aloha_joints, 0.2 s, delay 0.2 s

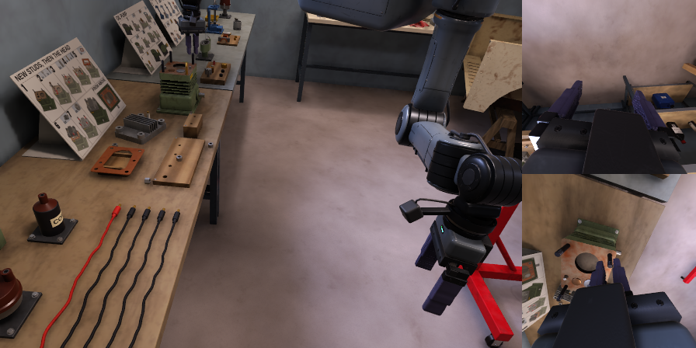R joints 100 136 -115 78 -70 -4 147, -51 -739 217, 0 -1 -100, -92 40 0, 17. L joints -3 -2 31 113 19 -105 69, 361 441 193, 13 -4 -99, 87 48 9, 94. Torso joints 627. Base. Camera 880 488 673, -63 -54 -57, -69 72 8
[-0.046, -0.041, 0.537, 1.973, 0.331, -1.839, 1.212, 1.00, 1.744, 2.375, -2.008, 1.364, -1.230, -0.064, 2.557, 0.18, 0.627, 0.000, 0.000, 0.000]

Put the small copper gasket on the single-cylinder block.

[-0.046, -0.040, 0.538, 1.973, 0.331, -1.839, 1.212, 1.00, 1.576, 2.430, -1.878, 1.653, -1.173, -0.152, 2.437, 0.18, 0.627, 0.000, 0.000, 0.000]
